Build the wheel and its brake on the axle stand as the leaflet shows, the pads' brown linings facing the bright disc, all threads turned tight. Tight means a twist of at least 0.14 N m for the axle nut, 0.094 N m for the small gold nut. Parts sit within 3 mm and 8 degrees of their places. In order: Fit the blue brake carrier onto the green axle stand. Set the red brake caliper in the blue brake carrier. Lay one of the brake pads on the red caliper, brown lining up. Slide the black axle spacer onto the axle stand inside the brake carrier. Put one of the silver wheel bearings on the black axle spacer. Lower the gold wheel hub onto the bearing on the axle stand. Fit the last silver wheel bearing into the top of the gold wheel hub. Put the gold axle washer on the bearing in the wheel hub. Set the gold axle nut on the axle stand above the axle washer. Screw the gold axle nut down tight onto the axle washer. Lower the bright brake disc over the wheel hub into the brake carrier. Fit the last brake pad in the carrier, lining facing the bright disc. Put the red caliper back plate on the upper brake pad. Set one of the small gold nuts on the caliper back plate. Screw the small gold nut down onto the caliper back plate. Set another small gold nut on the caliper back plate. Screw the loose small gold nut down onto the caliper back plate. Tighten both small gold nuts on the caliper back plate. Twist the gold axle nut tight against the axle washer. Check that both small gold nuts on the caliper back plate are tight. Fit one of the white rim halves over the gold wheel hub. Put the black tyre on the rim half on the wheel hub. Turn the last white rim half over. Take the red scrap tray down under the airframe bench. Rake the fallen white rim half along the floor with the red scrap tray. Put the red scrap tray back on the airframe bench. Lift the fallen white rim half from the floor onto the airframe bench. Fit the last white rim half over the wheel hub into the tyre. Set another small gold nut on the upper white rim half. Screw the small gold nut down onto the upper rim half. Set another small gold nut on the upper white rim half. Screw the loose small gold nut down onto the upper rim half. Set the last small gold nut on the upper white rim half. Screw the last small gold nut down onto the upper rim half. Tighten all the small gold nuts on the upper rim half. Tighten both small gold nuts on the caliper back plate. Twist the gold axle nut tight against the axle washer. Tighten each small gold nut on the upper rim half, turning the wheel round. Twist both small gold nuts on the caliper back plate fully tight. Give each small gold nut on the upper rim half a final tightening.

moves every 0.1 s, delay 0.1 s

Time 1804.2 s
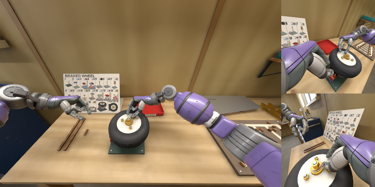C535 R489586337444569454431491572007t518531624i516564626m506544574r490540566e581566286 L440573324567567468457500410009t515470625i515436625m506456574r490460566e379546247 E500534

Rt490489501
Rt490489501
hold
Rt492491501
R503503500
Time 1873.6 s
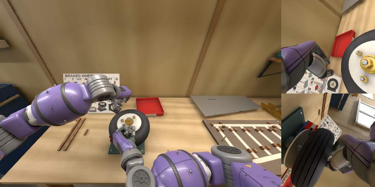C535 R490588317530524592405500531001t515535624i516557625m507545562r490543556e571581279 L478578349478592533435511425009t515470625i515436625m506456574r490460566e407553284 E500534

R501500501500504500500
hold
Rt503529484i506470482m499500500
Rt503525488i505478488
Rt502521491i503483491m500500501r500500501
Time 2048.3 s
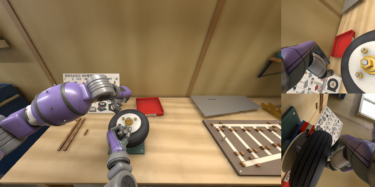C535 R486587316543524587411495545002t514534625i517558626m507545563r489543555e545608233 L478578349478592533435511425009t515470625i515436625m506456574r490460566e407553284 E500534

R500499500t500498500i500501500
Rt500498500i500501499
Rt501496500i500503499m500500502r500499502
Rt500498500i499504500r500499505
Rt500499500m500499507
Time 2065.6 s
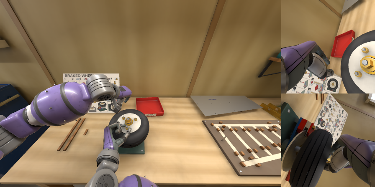C535 R485587317559524577421495561009t515529624i515563625m507544568r490542560e541604248 L478577349478592533435511425009t515470625i515436625m506456574r490460566e407553284 E500534

R489497490498489497500m500501504r500499504e511495516
R493498497498484496500m500500502r500499502e520495518
R495499501498482495500m500500502e524497514
R496498502498482495500e523495513
R495498502497481495500m500500501
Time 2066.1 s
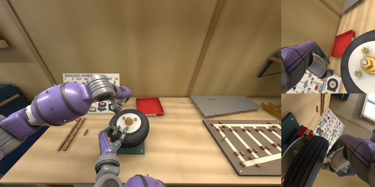C535 R479586314543523587410502544009t515530624i515563625m506544573r490540566e547602254 L478578349478592533435511425009t515470625i515436625m506456574r490460566e407553284 E500534

R496500502497482495500
R497504501498487496500
R499508501499494498500
R499507501
R500503500500499500500
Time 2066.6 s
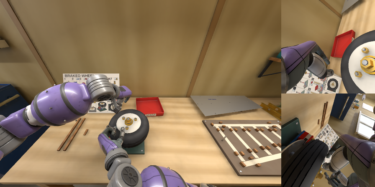C535 R477587315521524595402510519009t515530624i515563625m506544574r490540566e557600259 L478578349478592533435511425009t515470625i515436625m506456574r490460566e407553284 E500534

hold
R502502499500499500500i500501501
R503502497500497500500
R505502495500495500500
R508501493500493499500
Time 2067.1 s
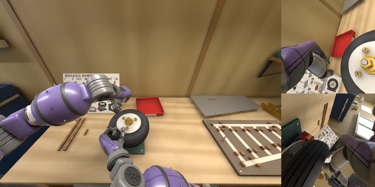C535 R477587314519524595402509517009t515530624i515565626m506544574r490540566e559600259 L478578349478592533435511425009t515470625i515436625m506456574r490460566e407553284 E500534

R510501492500492499500
R513502492499491500500i500497499
R515502492499489500500i501497499
R518502493500487499500
R520502494500487499500i501497499
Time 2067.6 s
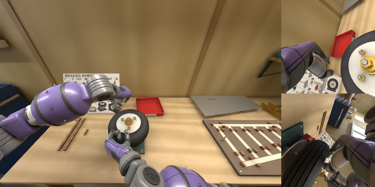C535 R482587311504524597400509502009t515530624i515565626m506544574r490540566e573596259 L478578349478592533435511425009t515470625i515436625m506456574r490460566e407553284 E500534

R522502497500486500500
R524502499500485500500i501497499
R525502502500484499500
R525502504499484499500i500497500
R525503508499484499500
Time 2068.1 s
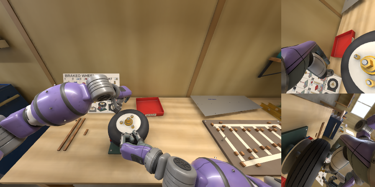C535 R491587309479523595403510476009t515530624i515564625m506544574r490540566e597582258 L478578349478592533435511425009t515470625i515436625m506456574r490460566e407553284 E500534

R524503511500484499500i501496500
R523503514500484499500
R521502517500485500500
R518502520500486500500
R516502521500487499500
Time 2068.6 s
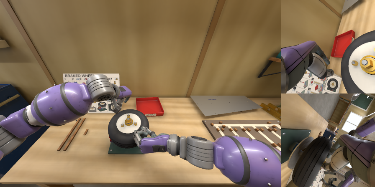C535 R501587314452524585414509449009t515530624i515563626m506544574r490540566e613557261 L478578349478592533435511425009t515470625i515436625m506456574r490460566e407553284 E500534

R514502521500487499500
R511502519500488499500i500498499
R508502518500490499500
R505502515500491499500
R504502513500493499500
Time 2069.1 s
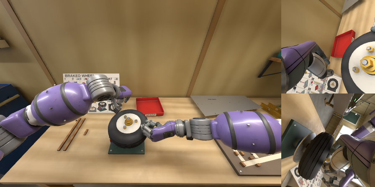C535 R507587322435523572427509432008t515530624i515562625m506544574r490540566e611536272 L478578349477592533435511425009t515470625i515436625m506456574r490460566e407553284 E500534

R502502511500494499500
R501502508500496499500i500499499
R501502505i500499500
R501502503500499499500
R500501502i500499500
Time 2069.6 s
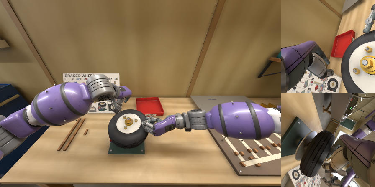C535 R508587326428524566434509425009t515530624i515563625m506544574r490540566e608533276 L478578349478592533435511425009t515470625i515436625m506456574r490460566e407553284 E500534

R498497500500501500500
R495493496500504501500
R486494487499509502500
R479498478498513503500i500501500
R477501475497514503500
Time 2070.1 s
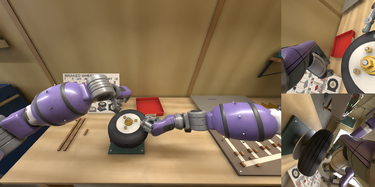C535 R505586325432524569430508429008t515530624i515562625m506544574r490540566e609534275 L478578349478592533435511425009t515470625i515436625m506456574r490460566e407553284 E500534

R480502478498513503500
R480502479498512503500
R480502479498512503500
R484500483498511503500
R492500491499507502500
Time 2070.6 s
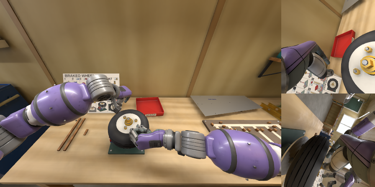C535 R494586313449524582415501447008t515530624i515563625m506544574r490540566e609562264 L478578349478592533435511425009t515470625i515436625m506456574r490460566e407553284 E500534

hold
hold
R495499498502505497500
R490498496503510494500
R489499495503512494500
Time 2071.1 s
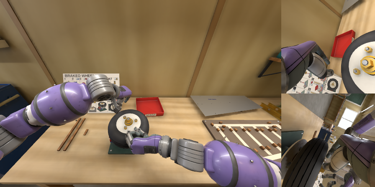C535 R492586311456524586411501454008t515530624i515563625m506544574r490540566e605572260 L478578349478592533435511425009t515470625i515436625m506456574r490460566e407553284 E500534

R491501496502510495500
R494504498501507497500
R498506499
R500506499
hold
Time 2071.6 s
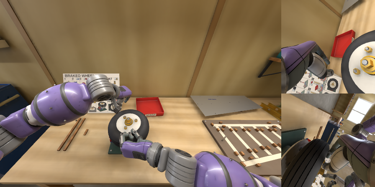C535 R489587310471524593406509468008t515530624i515563625m506544574r490540566e596583258 L478578349478592533435511425009t515470625i515436625m506456574r490460566e407553284 E500534

R502502500500499499500
R505502500500498499500i500501501
R510502500500497500500
R513502501500497500500i500499500
R515502502500497499500
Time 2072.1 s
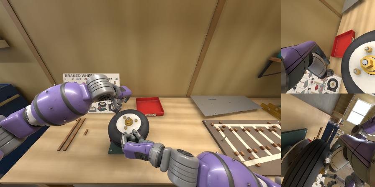C535 R491587310469524592406509466010t515530624i515566626m506544574r490540566e599581257 L478578349478592533435511425009t515470625i515436625m506456574r490460566e407553284 E500534

R515502503500497499500i501497499
R512502503500497500500i501496499
R509502503
Ri501496499
R502501502
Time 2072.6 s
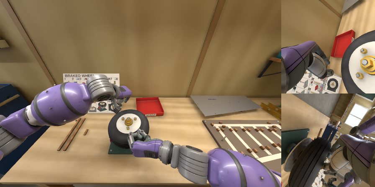C535 R496587311464523590408509462010t515530624i515565626m506544574r490540566e606574255 L478578349478592533435511425009t515470625i515436625m506456574r490460566e407553284 E500534

R500497501499499500500i501496499
R497493501499499501500
R490495501498499505500i500498500
R483500501497498508500i499501501
R487502501497498506500i499502501
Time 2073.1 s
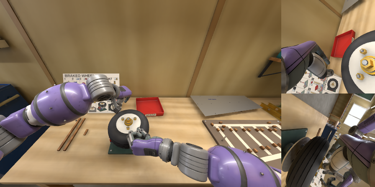C535 R495586311463524590408506460008t515530624i516561625m506544574r490540566e605574257 L478578349477592533435511425009t515470625i515436625m506456574r490460566e407553284 E500534

hold
hold
hold
R499500500
R498500501500501501500
R498500502
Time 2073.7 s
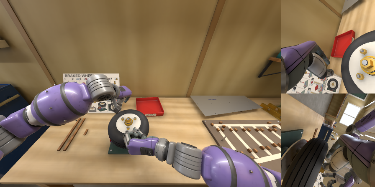C535 R491586311460524588409500459009t515530624i515563626m506544574r490540566e603576258 L478577349478592533435511425009t515470625i515436625m506456574r490460566e407553284 E500534

R498501503500501501500
R497501503499502501500
R496502504499502501500
R496501505500502501500
R496501506500502501500
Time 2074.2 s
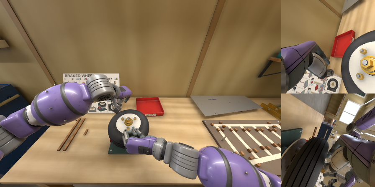C535 R490587313462524589408498461009t515530624i515563626m506544574r490540566e600579258 L478578349478592533435511425009t515470625i515436625m506456574r490460566e407553284 E500534

R496501505499503501500
R496501504
R497501504500502501500
R497501504
R498501503500501501500
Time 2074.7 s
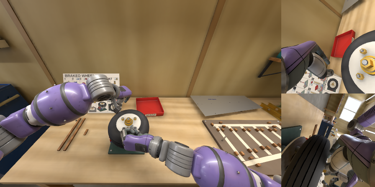C535 R488587315465524590406496465009t515530624i515563626m506544574r490540566e597582258 L478578349478592533435511425009t515470625i515436625m506456574r490460566e407553284 E500534

hold
hold
hold
Rt500505500i501494500
hold
Rt500505500i501493500
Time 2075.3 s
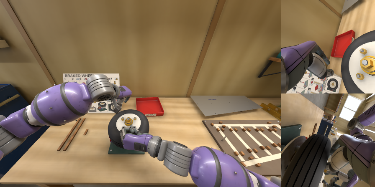C535 R488587316466524591406495466005t515532624i516560626m506544574r490540566e596583258 L478578349478592533435511425009t515470625i515436625m506456574r490460566e407553284 E500534

Rt500501500i500497499
Rt501504499i501494498m500500499r500500499
Rt501509497i502490496m500500497r500500497
Rt501510497i502489496
Rt501510497i502489496m500500497r500500497
Rm500500497r500500497
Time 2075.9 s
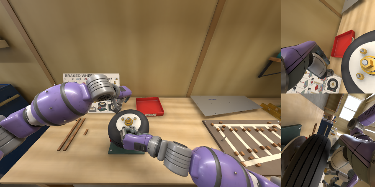C535 R487587316466524591406495466001t515534624i516557626m506544572r490540563e596583258 L478578349478592533435511425009t515470625i515436625m506456574r490460566e407553284 E500534

Rm500500497
Rm500500497r500500497
R500501500500501500500t501515495i502484494m500500497
R500500500500503500500t502521492i503479491m500500497r500501497
R499500499500504500500i503478491m500500497
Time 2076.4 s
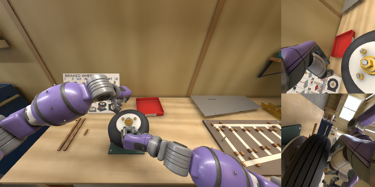C535 R487587316466524591406495466001t515534624i516557626m506544567r490540559e596583257 L478578349478592533435511425009t515470625i515436625m506456574r490460566e407553284 E500534

R499501499500506500500m500500497
R498502499500509500500m500501498r500501499
R498502500500511499500m500501498
R498503501499512499500t504514495i498485493r500501499e478519489
R499503504499513499500i498488494
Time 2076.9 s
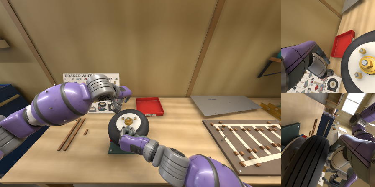C535 R487587315477523595403495478000t512543621i522550624m506545563r490542557e589591253 L478577349478592533435511425010t515470625i515436625m506456574r490460566e407553285 E500534

R499503505500512499500t504504499i497494497m500500501
R500503505500511499500t504499501i497499499m500499503r500500502
R500502505500509500500i498497499m500499504r500499503
R501501505500507500500t505501500i500496498
Rt505502500i501495498m500500502
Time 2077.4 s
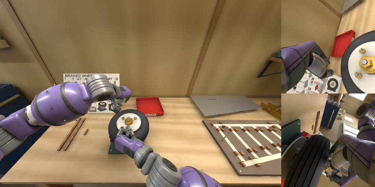C535 R487587315495525597400495497000t511543622i517550624m507544565r490542558e578599247 L478577349478592533435511425009t515470625i515436625m506456574r490460566e407553285 E500534

R502501505t505505499i501493497
Rt505506499i501492497
Rt505506498i501491496m500500499
Rt506507498i502489496
R502501503t506508497i502488495r500501499
R502500500t506509497i502487495m500500499
R502500498t506510496i502487494m500500498
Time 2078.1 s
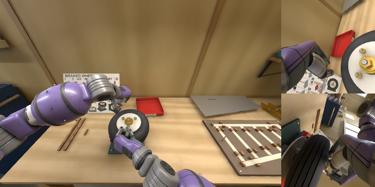C535 R487587315498524597400495500000t511543622i518550624m507544566r490542558e576600245 L478577349478592533435511425009t515470625i515436625m506456574r490460566e407553284 E500534

R502500497t506511496i502486493r500500499
R501500497t503498503i496505501m500499509r500498508
hold
R500500499t505495504i498509503
Rt507499501i500499500m500501501r500500501
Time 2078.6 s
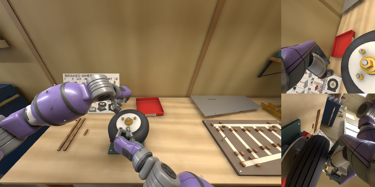C535 R487587313499524597400495500000t509547622i517549623m507543573r490540565e576601244 L478578349478592533435511425009t515470625i515436625m506456574r490460566e407553284 E500534

Rt508507498i502491497m500500497r500500497
Rt508504498i501493497m500500498r500500498
Rt507495501i499504500m499500500
Rt507485503i498514502m500500502r500500502
Rt506482503i498517503
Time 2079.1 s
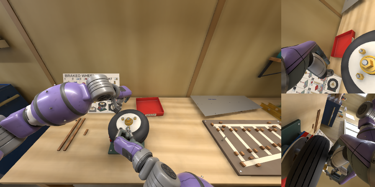C535 R487587313499524597400495500000t508547621i518547622m506543572r490540564e576601244 L478578349478592533435511425009t515470625i515436625m506456574r490460566e407553284 E500534

Ri498516504r500500502
Rm500500501
hold
Ri499501500
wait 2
R503498493500500497500t500501500
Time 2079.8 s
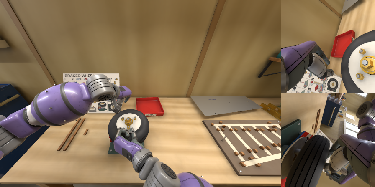C535 R487587313499524597400495500009t514529624i515564626m506543574r490540566e576601244 L478578349478592533435511425009t515470625i515436625m506456574r490460566e407553284 E500534

R506497487500498494500
R508497488500496491500
R510499493500496489500
R507503498500497492500
R502506499
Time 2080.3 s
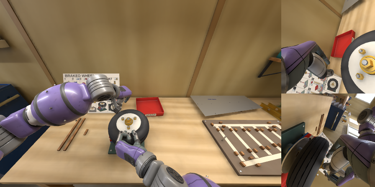C535 R490586309498524597400507496008t514530624i515564626m506543575r490540566e580598246 L478577349478592533435511425009t515470625i515436625m506456574r490460566e407553284 E500534

R500505500
hold
R498502500t501500500
R496502500
R493502501
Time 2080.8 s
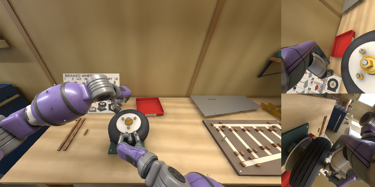C535 R490587309497524597401510495008t515530624i515563626m506543574r490540566e582598247 L478578349478592533435511425009t515470625i515436625m506456574r490460566e407553284 E500534

R491501501
R492501502
R494502502
R496502501i500504500
R498501500
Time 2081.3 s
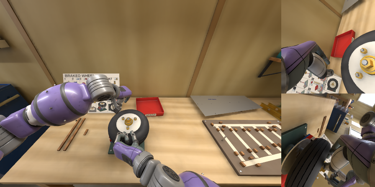C535 R487587309497524597401510494007t515530624i515561625m506543574r490540566e578599248 L478578349478592533435511425009t515470625i515436625m506456574r490460566e407553284 E500534

R499497501500499501500i499505500
R499493502500497503500i499506501
R500495504500494506500
R501499505499493508500i500500501
R502502503499495506500i500498500
